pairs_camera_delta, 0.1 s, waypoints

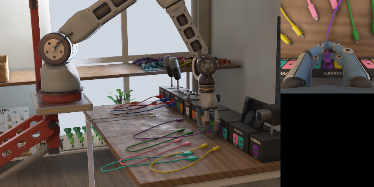R 258 138 1728, 4 98 20, -30 -18 94, 0, tips 18 -4 147, 18 5 147, -18 15 146, -18 -14 146. Base. Camera 527, -3 -98 -20

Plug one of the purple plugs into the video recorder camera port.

position x=+7 y=-1 z=+2 rotation rx=+0.0 ry=+0.3 rz=+0.0 thumb thumb_x=+0 thumb_y=+39 thumb_z=-31 index index_x=+0 index_y=-50 index_z=-48 middle middle_x=+0 middle_y=-51 middle_z=-41 ring ring_x=+0 ring_y=+49 ring_z=-40 | base forward=+0 left=+0 turn_left=+0.0
